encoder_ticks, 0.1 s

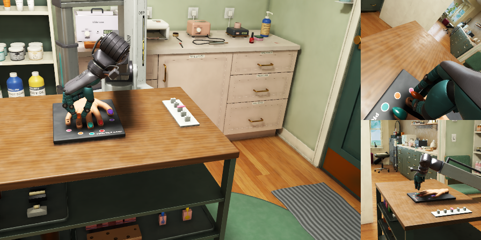R joints 30 113 297 -39 -103 68, 636 -475 69, -1 -2 -100, -36 -93 2, 10, tips 14 35 122, 23 60 122, 6 61 123, -8 28 64, -17 31 56. Torso joints 300. Camera 1547 -851 524, -68 59 -44, 63 78 6
2395,3337,297,1606,879,2819,10,14,35,122,23,60,122,6,61,123,-8,28,64,-17,31,56,300

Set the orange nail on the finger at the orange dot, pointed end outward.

2395,3325,295,1607,877,2832,0,14,44,120,23,57,122,6,56,121,-8,28,63,-16,31,57,300
